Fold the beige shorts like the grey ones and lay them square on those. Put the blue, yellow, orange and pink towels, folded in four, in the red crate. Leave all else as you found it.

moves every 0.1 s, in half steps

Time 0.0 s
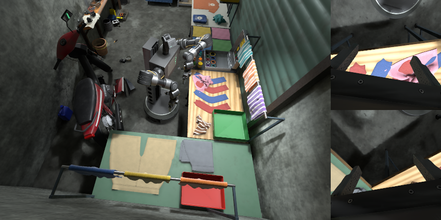C561 R530824436500600500545500589110e473723437 L566828521500600500545500589110e607741565

hold
R500496500 L500496500
R500484500e500484500 L500484500e500484500
R500468500e501468498 L500468500e500468500
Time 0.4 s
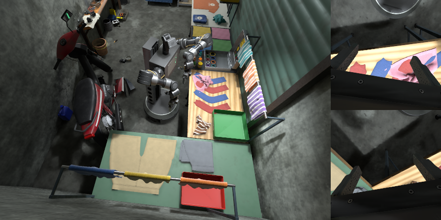C561 R530821436500600500545500589110e473722437 L567825521500600500545500589110e607739565

R499454502e500456500 L499456502e500456500
R499446502e496452505 L499446502e498450503
R500446500e496452505 L500446500e498450503
R500450500e498454503 L500450500e499454502
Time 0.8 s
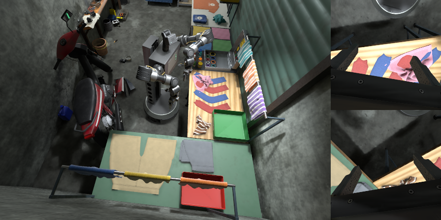C561 R530810436500600500545500589110e472713438 L566815521500600500545500589110e606729566

R500456500e500456500 L502458501e500458500
R500460500e501458498 L502460501e501458498
R502460501e502458497 L500460500e501458498
R502456501e501456498 L500456500e500456500
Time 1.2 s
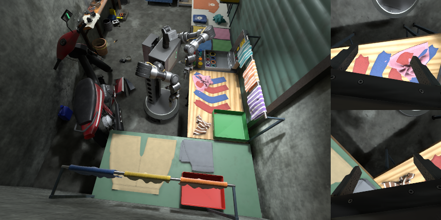C561 R530802436500600500545500589110e472704438 L566806521500600500545500589110e606721566

R500454500e499454502 L500454500e500454500
R500460500e501456498 L499458502e501458498
R500472500e506464492 L499472502e502466494
L500488500
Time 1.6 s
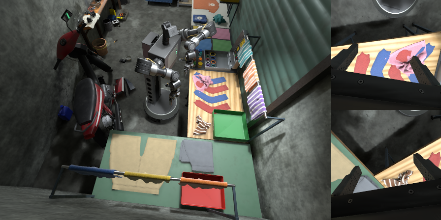C561 R530794436500600500545500589110e473695437 L566799521500600500545500589110e607712566

R500498500
hold
hold
hold
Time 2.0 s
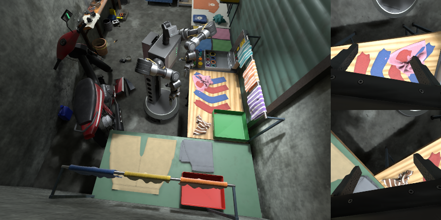C561 R530795436500600500545500589110e473694437 L566799521500600500545500589110e607712565

hold
B500500497
B500500490
B500500478
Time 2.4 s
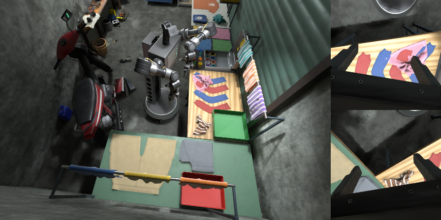C561 R529795436500600500546500589110e472694437 L566799520500600500546500589110e607712564

R497498500 B500500466
R496498499 B500500455
B500500446
R497500500 B500500438
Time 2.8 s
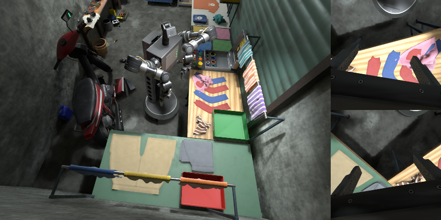C561 R512794433500600500557500582110e456694442 L560799512500600500557500582110e606712551

R497500500 L498500499 B500500431
B500500426
B500500422
B500500421
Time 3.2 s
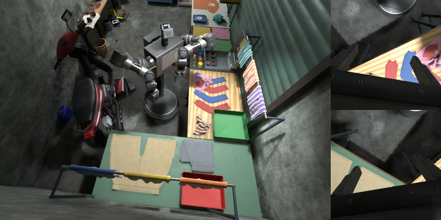C561 R483795434500600500574500568110e430694455 L547799500500600500573500568110e600712528

B500500421
B500500424
B500500427
B500500433
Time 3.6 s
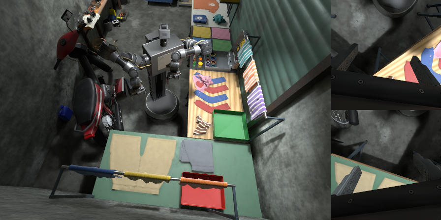C561 R450795443500600500588500547110e406694474 L529799491500600500588500547110e589712506

B500500440
L502498501 B500500448
B500500458
R503498500 B500500469
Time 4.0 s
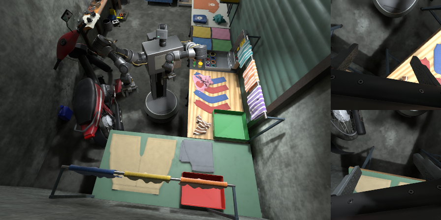C561 R432795452500600500594500533110e393694490 L517798487500600500594500533110e578711493

L504500501 B500500479
R504500498 B500500491
R506500499 B503500496
B510500494
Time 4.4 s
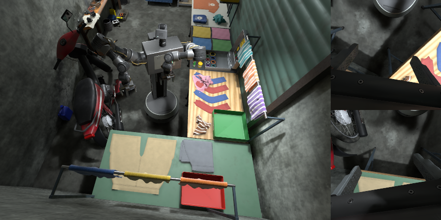C561 R430794453500600500595500530110e391694494 L516798487500600500595500531110e576711490

B518500487
B526500480
B534499474
R498502496 B541499469
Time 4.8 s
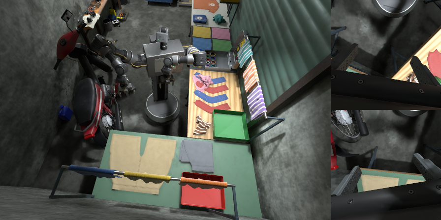C561 R426794446500600500597500524110e390694490 L514798474500600500597500524110e575711475

B547499465
B552498462
B557498456
B562497453
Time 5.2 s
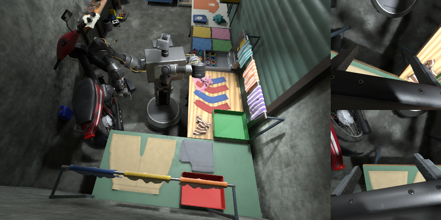C561 R418794434500600500599500512110e388694482 L509798450500600500599500512110e569711446

B566497451
R497502498 B568497450
B571496448
B572496446
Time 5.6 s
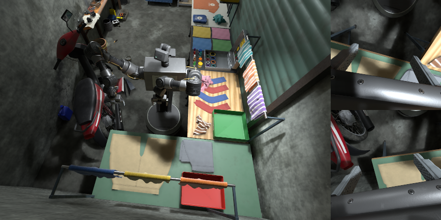C561 R405794419500600500600500496110e383694472 L498799421500600500600500496110e557712408

L497500500 B571496448
B571496448
B569497450
B567497452
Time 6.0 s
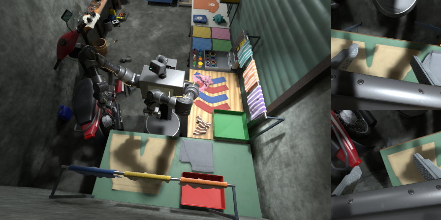C561 R391795406500600500598500481110e377694462 L482799393500600500598500481110e538712371

B563497453
B560497455
B555497460
B549498464
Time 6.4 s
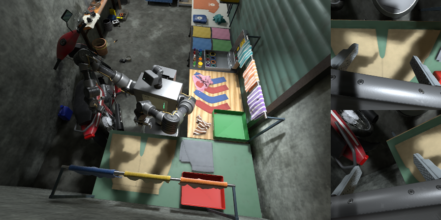C561 R376795397500600500595500468110e370694455 L465799373500600500595500468110e518712342

B543498470
R503498502 B537499474
B529499478
B522499484
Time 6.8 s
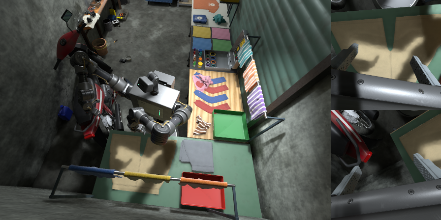C561 R368795393500600500592500461110e366694450 L455799362500600500592500461110e503712326

R503498502 L503498502 B514499489
B507499495
hold
hold
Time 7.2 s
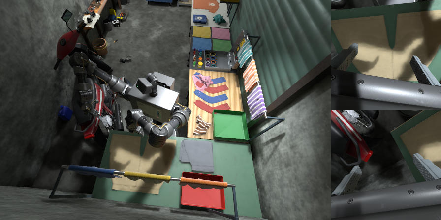C561 R367795391500600500592500460110e364694448 L453799360500600500592500460110e500711322

hold
hold
hold
hold
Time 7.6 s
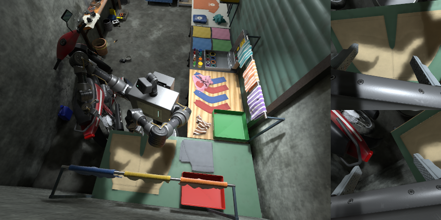C561 R367795392500600500591500459110e364694449 L453799360500600500591500460110e500711322

hold
B500500500
L498500499502498501500
L491502491502490504500
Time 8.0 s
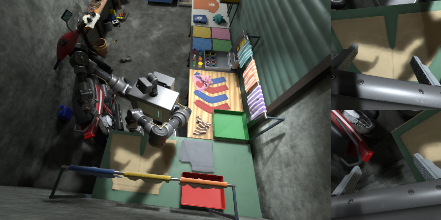C561 R367794392500600500591500459110e364694449 L453798360499600501592501461110e500712322

L483502480503476510500
L472504467505462516500
L465506452509448521500e531540451
L461510437513432527500e538556441
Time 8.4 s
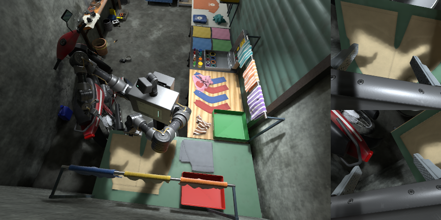C561 R367795392500600500591500459110e364694449 L447800352487599503599514491110e504716316

L460514419516418529500e547566435
L464522400518408530500e554574436
L472530383520398530500e561584436
L484540365525388530500e572594439
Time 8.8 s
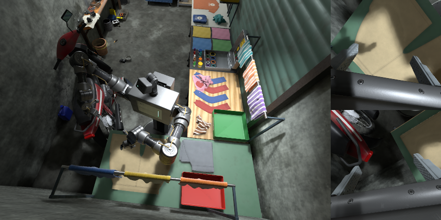C561 R367795392500600500591500459110e364694449 L440804334467594501583528548110e515732302

L504550352526382529500e581602443
L527564341526376529500e587606452
L550578339524376528500e591608463
L574586344523378526500e590604474
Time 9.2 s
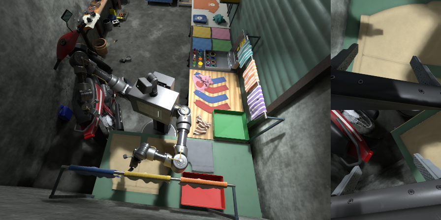C561 R367795392500600500591500459110e364694449 L445816302455588483510523597110e532753293

L595592356520384524500e594596487
L611592371515390521500e588586495
L623590389509398519500e581582504
L624582407505410516500
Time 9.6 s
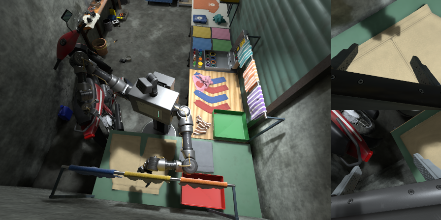C561 R367794392500600500591500459110e364694449 L470838273466584458429506570110e550772291

L617572427502422514500
L604560445500436510500
L585546461498450506500
L562530476496466505500
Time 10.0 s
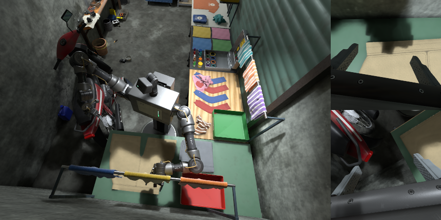C561 R367794392500600500591500459110e364694449 L490849262481583447406500534110e562780294

L534516488496482502500e519516504
L515506496e508512503
hold
hold
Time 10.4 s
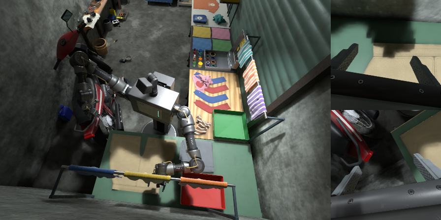C561 R367795392500600500591500459110e365694449 L493850261483582445404500529110e565783294

L497500500
hold
hold
R499500502
R495502504497500498500
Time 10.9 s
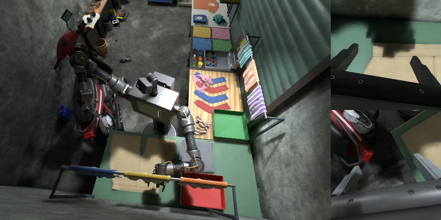C561 R367795392500600500591500459110e365694449 L493851261483582445404500530110e565783294

R491502506492502497500
R487504508491504496500
R483508513489502495500
R483512513486502492500
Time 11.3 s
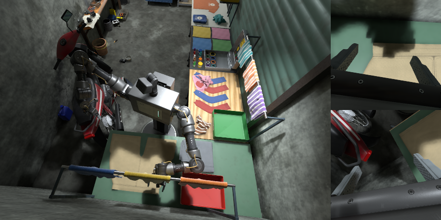C561 R365795393502600495591496458110e361699456 L493851261483582445405500530110e565783294

R485518511481502491500
R487524511478502489500
R490530507478498486500
R497538500476494485500e461594563
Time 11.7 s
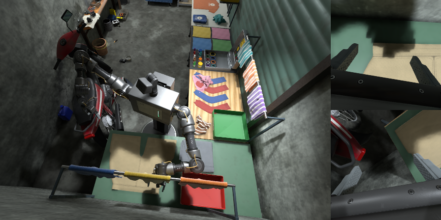C561 R362799396510598481590483459110e355712470 L493851261483582445405500530110e565783294

R505544489476492485500e457610553
R518550479476488485500e456618537
R528552468475484484500e458626524
R542552456475478484500e456636503
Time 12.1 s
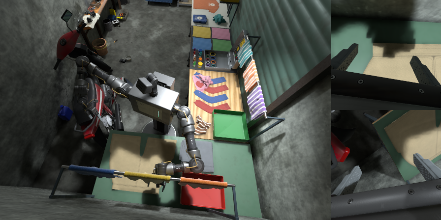C561 R364810392524590464589465472110e346737479 L493850261483582445405500530110e565783294

R554548443473474486500e459636478
R567544432474468488500e460628456
R579538422473462493500e465622432
R588528420474458496500e468608412
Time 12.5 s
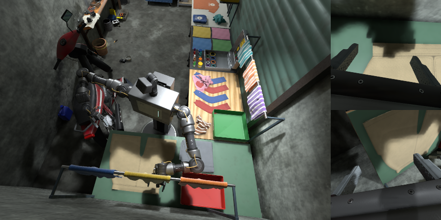C561 R377819379541579455589454500110e338764471 L493850261483582445405500530110e565783294

R596520419474456498500e475592395
R601510423475454504500e480568384
R602504431477452508500e487548372
R602498438477450511500e495532368
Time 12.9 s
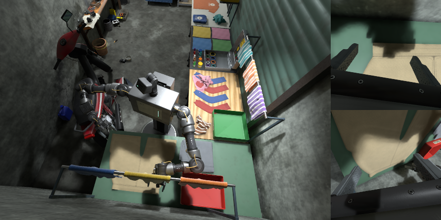C561 R395823365553573457584457532110e333779447 L493851261483582445404500530110e565783294

R597496445478450514500e502514368
R590494454480452517500e507498374
R580494464480454520500e515486377
R570494472482460521500e518478394
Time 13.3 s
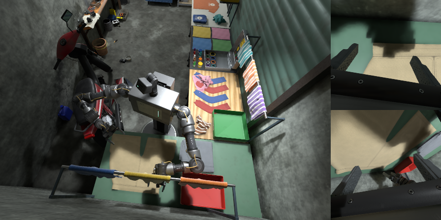C561 R417822353559574468568476569110e335780420 L493851261483582445404500530110e565783294

R561496478483464520500e522472405
R551496485486466519500e524464413
R538498488489470519500e522466429
R530500492491476516500e522466439
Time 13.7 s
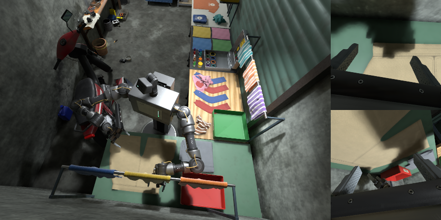C561 R427821349556578473553491584110e340773402 L493851261483582445404500530110e565783294

R523498492493482512500e519472454
R515500496494488508500e513486472
R508500499496492505500e507490483
hold
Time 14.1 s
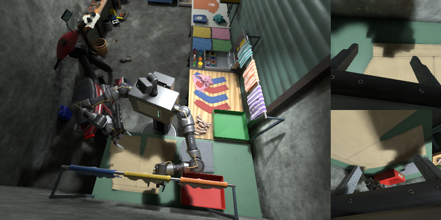C561 R431821348552582476542500591110e343769395 L493850261483582445404500530110e565783294

hold
hold
hold
R518504503498500499497 L500500500500500500497e500492500
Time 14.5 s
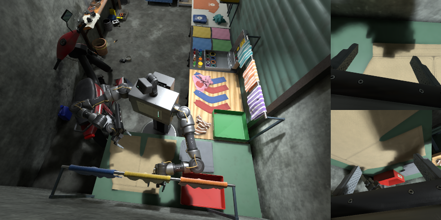C561 R431821348552582476542500591110e343769395 L493851261483582445405500530110e565783294

R539508504498496499492 L500500500500500500492e498486499
R562516506498492499500
R579522508500492497495 L500504500502500501491
R587524509500492497500
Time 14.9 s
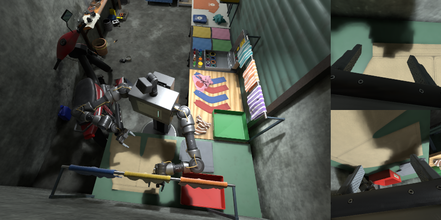C561 R443824349554581477538500592097e348772386 L493851261483582445405500530096e564782294

R589526510500490497494 L500502497500500500495
R586526511500490497500 L500502497
R586526511498490496495 L498504499500500500495
R585526510498490496500 L498506499
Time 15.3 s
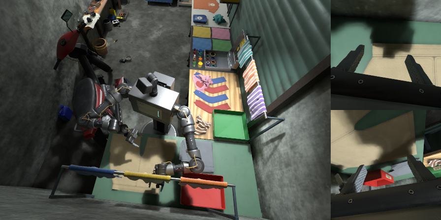C561 R459829351557580481533500594086e361779372 L493851261483582445405500530087e564782294

R585528510500490497495 L498506499500498500494
R585530510500492497500 L500504497
R585530510498492496494 L500504497500500500495
R583530511498490496500 L500506497
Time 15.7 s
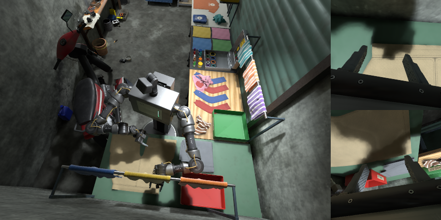C561 R479836353560578484526500597075e376787362 L492853260483582445404500529076e564783294

R583530511498490496495 L500508497500500500495
R583530508500490497500 L500508497
R582532510500492497496 L500508497500500500493
R582534510498492499500 L500508497
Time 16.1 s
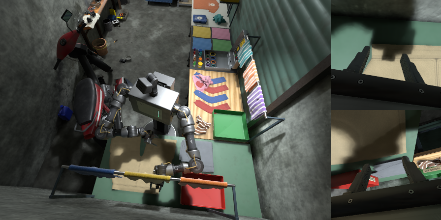C561 R496842355563577488518500598066e392796356 L492854259483582445404500529064e564784295

R582534510499494502495e581528480 L500510497500500500494
R582536510499494502500e583524484 L500510497
R580536509499496502496 L501512496500500500494
R579538510500496503500 L501514496
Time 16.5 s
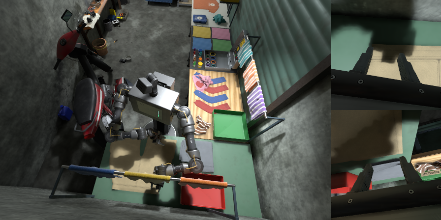C561 R511849357563577491514500599057e409802353 L492856259483582445404500529052e564785295

R579538510500496503495 L499518494500500500494
R577540509499494502500 L499518494
R575540510499494502500 L499518494500500500497
R560532509 L498514496
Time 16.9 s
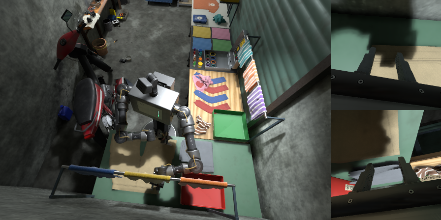C561 R529858359561579493510500599052e425808354 L492860257483582445404500529043e564787295

R542524506500498500500 L500512497
R522512504
R509504501500498500497
R500500500500500500497
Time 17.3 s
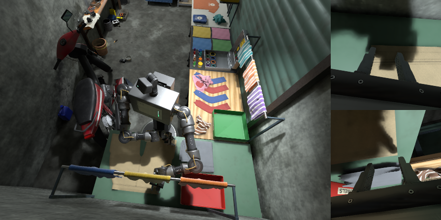C561 R535862360561579494509500600052e431810355 L492862257483582445404500529043e564788296

hold
hold
hold
hold
R504510495 L498510496
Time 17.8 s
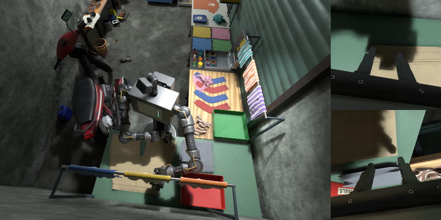C561 R535862360561579494509500600049e431810355 L492862257483582445404500529043e564788296

R505520489 L498520493
R505524489 L498524493
R503520492 L496520495
R501516496 L497514498
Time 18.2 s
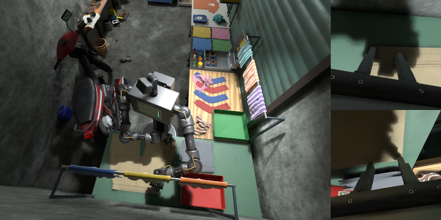C561 R536866358561579494509500600049e432812356 L491867255484582445404500529043e564791296

R500510500 L497510500
R499508502 L499508502
R500506500 L500508500
R500504500
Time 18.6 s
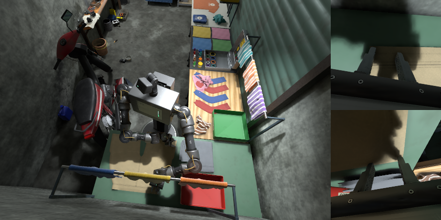C561 R536868358561579494509500600049e431813357 L491868255483582445404500529042e563792296

hold
hold
R500504500500500500494 L500504500500500500493
hold
hold
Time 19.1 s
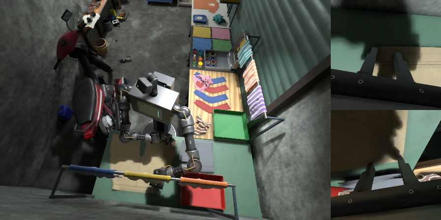C561 R536868358562578494509500600043e431814357 L491868255483582445404500529036e564792296

hold
hold
hold
R500504500500500503492 L502504501503500500494
hold
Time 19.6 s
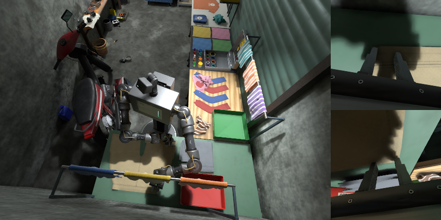C561 R536868358561579494509500600036e431814357 L491868256483582445404500529036e564792296

R500504497
L500504500500500500500
hold
hold
R500504497500500500492 L501504498500500500493
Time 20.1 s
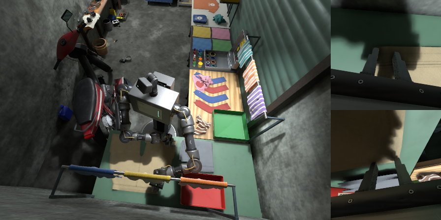C561 R536868358561579494509500600036e432813357 L491868256483582445404500529031e564792296

hold
hold
R500504500
R500504500499500502492 L503504500501500498494
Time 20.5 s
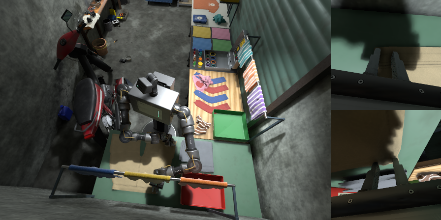C561 R536868358562579494509500600028e431814357 L491868256483582445404500529024e564792296

hold
L500504500
hold
R500504500500500500492 L500504500500500500493
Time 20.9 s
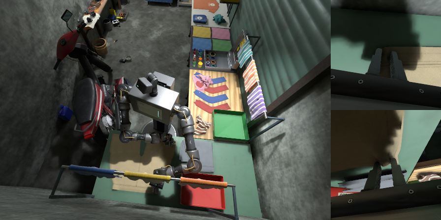C561 R536868358561579494509500600021e431813357 L491868256483582445404500529019e563792296

hold
hold
hold
R500504500502500501492 L501504498502500501495
